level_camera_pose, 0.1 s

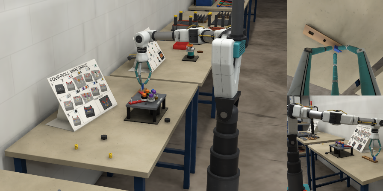R -14 867 2558, 0 100 0, 28 0 96, 23, tips 0 -18 200, 16 9 199, -15 9 200. Base. Camera 927, 0 35 94, 100 1 0
R497717889500600500528500596023t500500500i500500500m500500500 B500500500

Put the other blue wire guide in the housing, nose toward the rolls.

R497720889500600500528500596023t500501500
